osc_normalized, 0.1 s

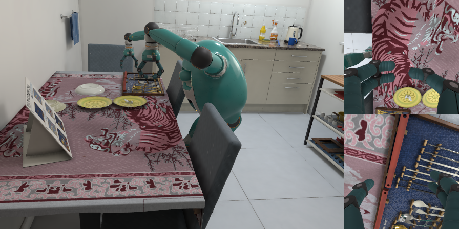R 373 -751 109, -1 -1 -100, -99 -15 1, 104, tips 0 -61 146, 12 60 147, -12 59 146. L 430 241 289, 0 0 -100, 100 -9 0, 21, tips 0 20 130, 12 -18 130, -12 -18 130. Base. Camera 764 1621 690, -29 -88 -38, -95 29 6

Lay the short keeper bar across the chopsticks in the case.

[0.044, -0.008, -0.035, 0.002, -0.002, -0.132, -0.41, 0.000, 0.009, 0.002, 0.000, -0.019, 0.002, 0.000, -0.023, 0.004, 0.000, 0.000, 0.000, 0.000, 0.000, 0.000, 0.66, 0.000, 0.000, 0.000, 0.000, 0.000, 0.000, 0.000, 0.000, 0.000, 0.000, 0.000, 0.000]
